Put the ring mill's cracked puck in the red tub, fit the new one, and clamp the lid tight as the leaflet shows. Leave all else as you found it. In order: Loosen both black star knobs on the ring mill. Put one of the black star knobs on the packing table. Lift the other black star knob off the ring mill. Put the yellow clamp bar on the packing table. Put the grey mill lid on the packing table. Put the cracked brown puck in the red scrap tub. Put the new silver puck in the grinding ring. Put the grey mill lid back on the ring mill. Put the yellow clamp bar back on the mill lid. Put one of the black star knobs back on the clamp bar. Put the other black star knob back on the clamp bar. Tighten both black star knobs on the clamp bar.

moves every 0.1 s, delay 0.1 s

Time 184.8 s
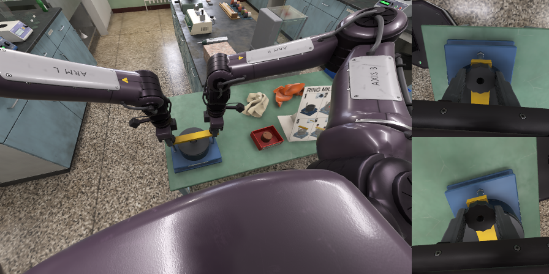C559 R508631339500600500499500400042e576535329 L461630327500600500491500600042e419515282 E480559

R499499498499539500500 L501499499500539500500e502500501
R499499498500533500500e497499501 L501500499500533499500e499504502
R499499498500528500500e497491500 L501500499500528499500
R499499498499524500500 L501500499500525499500
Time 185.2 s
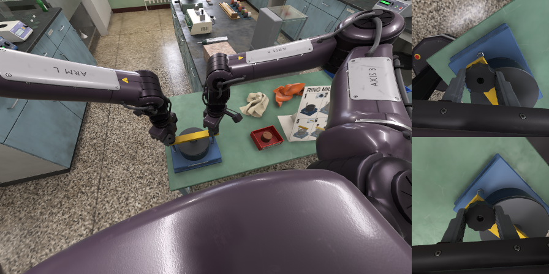C559 R508631339500600500448500415042e576536329 L461630327500600500543500590042e419515282 E480559

R499499498500521500500 L500499499500522500500
R500499498500518500500 L500499499500519500500
R500499498500516500500 L500499499500516500500
R499499498500512500500 L500499499500512500500
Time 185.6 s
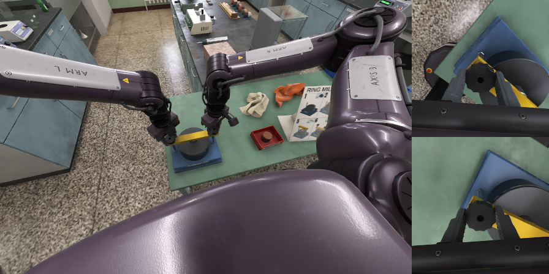C559 R508631339500600500429500429042e576535329 L461630327500600499563500577042e420514281 E480559

hold
hold
R500499498500505500528 L500499499501505500528
hold
